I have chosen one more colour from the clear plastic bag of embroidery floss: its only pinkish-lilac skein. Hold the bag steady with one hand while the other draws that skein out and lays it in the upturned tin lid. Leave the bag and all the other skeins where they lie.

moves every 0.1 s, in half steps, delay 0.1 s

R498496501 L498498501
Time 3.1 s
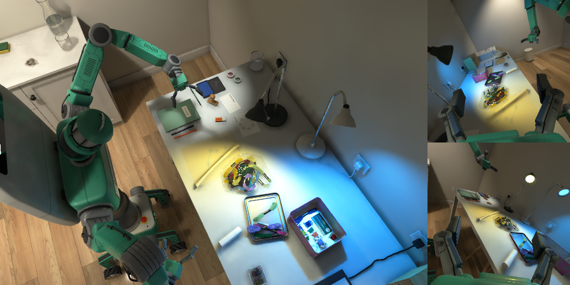C561 R457842329529509595594476474116e440755298 L464817482539515409408514463116e370765536

B500498502
B500493507
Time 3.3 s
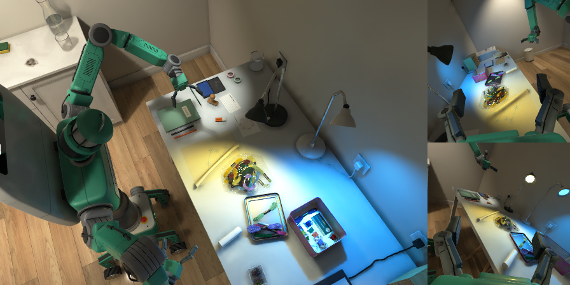C561 R457842329529509595594476474116e440755298 L464817482539515409408514463116e370765536

R497498499 L497496499 B500485514
B501477521
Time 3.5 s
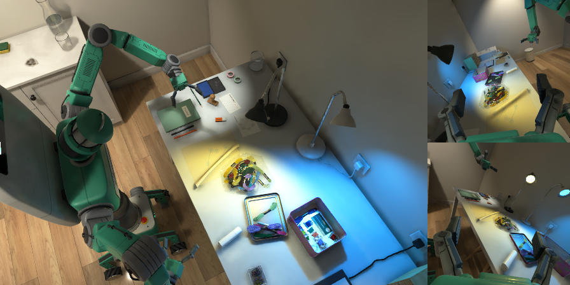C561 R459842330527509596594476476116e443755297 L462817483541514410409514461116e368765534

B502469529
B502463535
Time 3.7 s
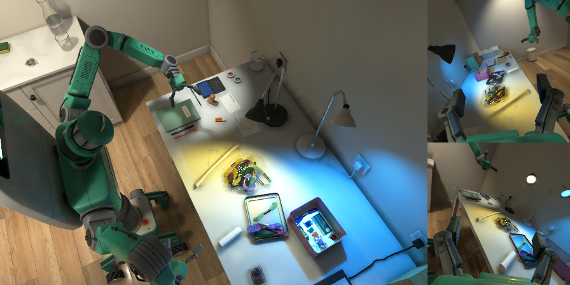C561 R464842328523509597595476480116e450756294 L461817481545514412411514457116e365765528

B502457541
B503451547
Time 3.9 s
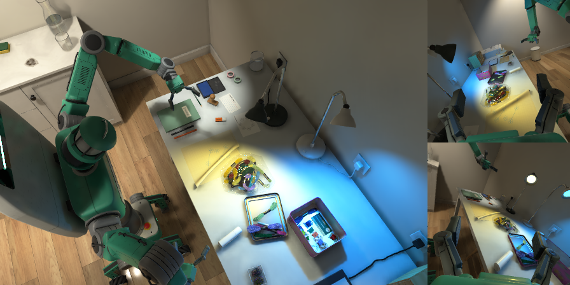C561 R472842326517509598596476486116e460756291 L460817478550514415414514452116e361764520

B503446553
B504442557
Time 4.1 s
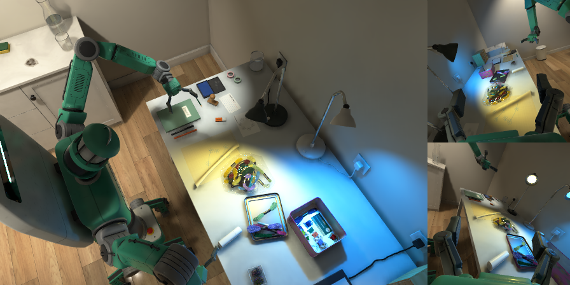C561 R482842324509509599597476493116e473756289 L458817475557514419418514445116e355765509

B505438561
B505433565
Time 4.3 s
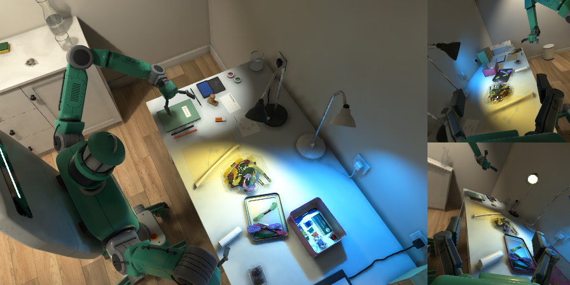C561 R493842324500509600597476502116e487756289 L456817472564514424423514438116e351765497

B505431567
B506429568
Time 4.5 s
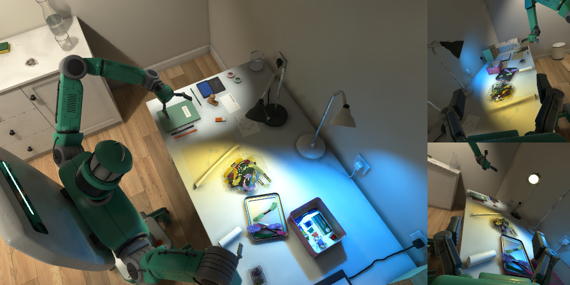C561 R506842325490509599596476512116e504756289 L454817468571514431430514430116e347765482

B506428569
B505428570
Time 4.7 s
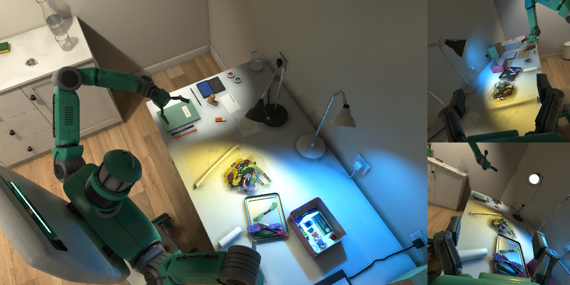C561 R520842326480509598595476522116e520756291 L453817464578514439437514423116e344765467

B506428570
B506430568
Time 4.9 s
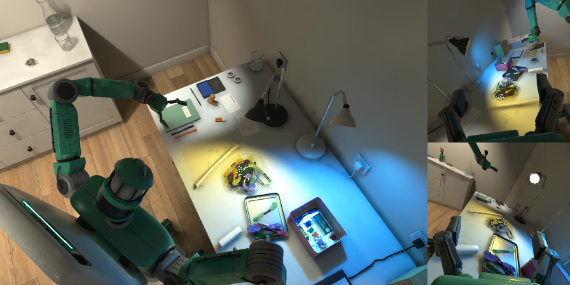C561 R533842330469509595592476532116e537755295 L451817459584514448446514417116e343765451

B505432566
B505435563
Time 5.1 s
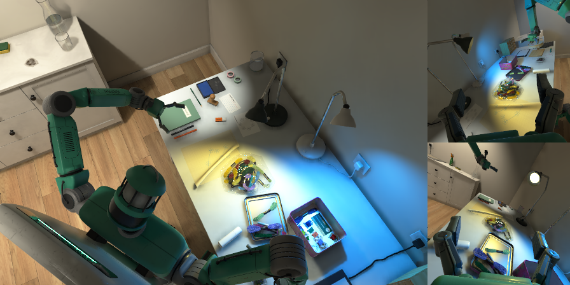C561 R545842335460509591588476541116e553755300 L451817455589515456455514412116e344765436

B505439559
B504443556
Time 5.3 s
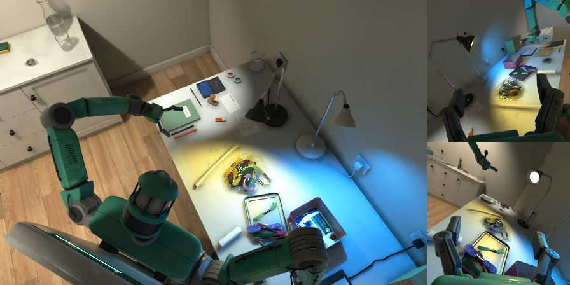C561 R553843338454508588585476547116e560755303 L451817452592515463461514409116e345765429

B503448551
B503453545
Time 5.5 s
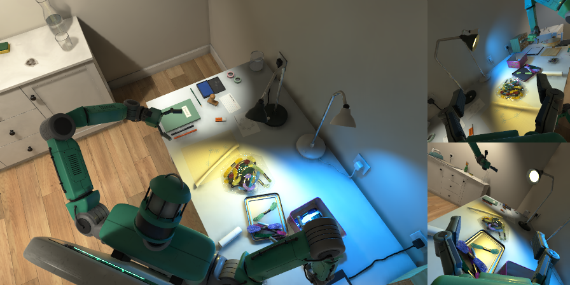C561 R564843345445508583580476555116e577755312 L452817448595515472470514406116e349765411

B502459539
B501466533
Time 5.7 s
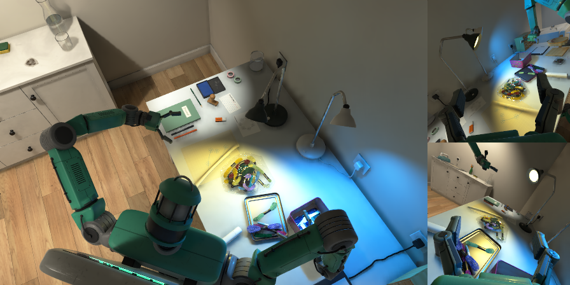C561 R571843349440508580577476560116e585755317 L452817445596515478476514404116e352765402

B501473527
B501481519
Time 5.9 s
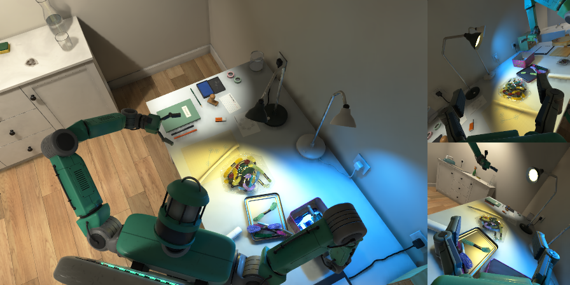C561 R575843352437508577574476563116e591755321 L452817443597515482480514403116e354765396

B501488512
hold
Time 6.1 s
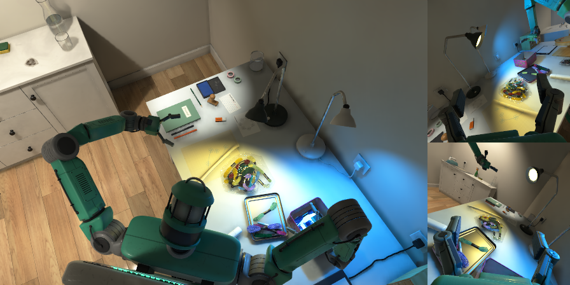C561 R577843354435508576573476565116e593755324 L452817443598515484482514403116e355765394

hold
hold
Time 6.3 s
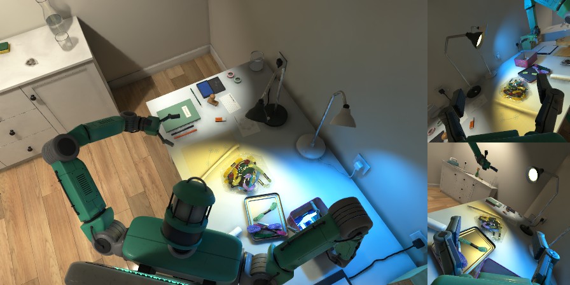C561 R576842355435509576572476565116e593755324 L452817443598515484482514403116e355765393

hold
hold
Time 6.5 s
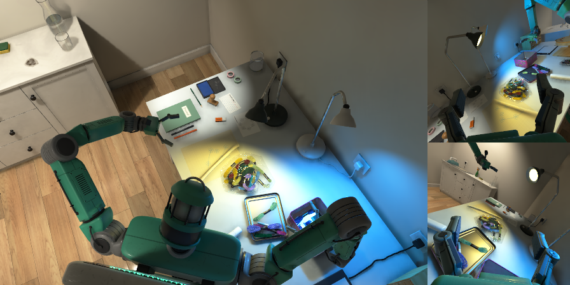C561 R576842355435509576572476565116e593755324 L451817443598514484482514403116e355765393

hold
R500502509497496499496 L511506499499496503500
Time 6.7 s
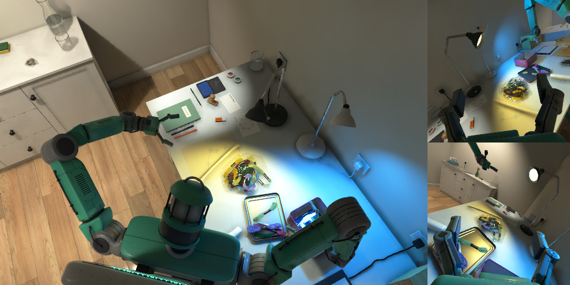C561 R576842355435509576573476565116e594755324 L452817443598515484482514403116e355765394

R499508523494492497483 L522516502497492506495
R497516545489488492500 L538534507495484512500
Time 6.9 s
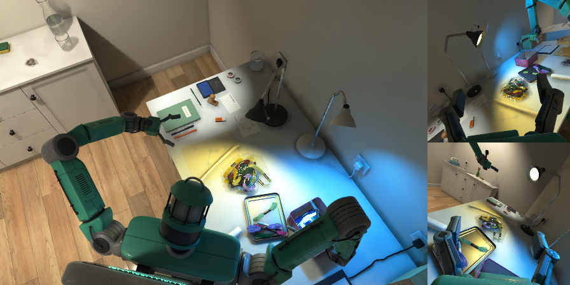C561 R576843357433511574570477567116e593755326 L454819443598517486484512402116e357765394

R498524563485482490468 L553546510493478517490
R500528575482478487500e465510569 L564556509494476522500
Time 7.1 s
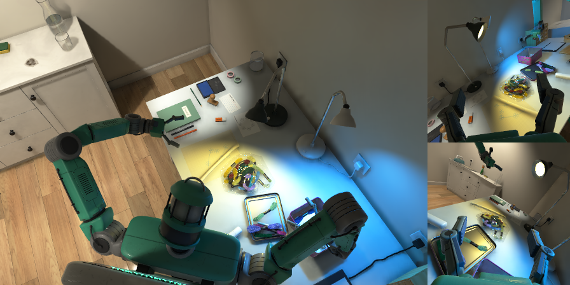C561 R576846364429517568565478573085e590756331 L460824444597522493491509401116e360764396

R500530580482478487485e460514577 L568558508492472523486
R498532581481478485500e459520575 L569560510492472523500
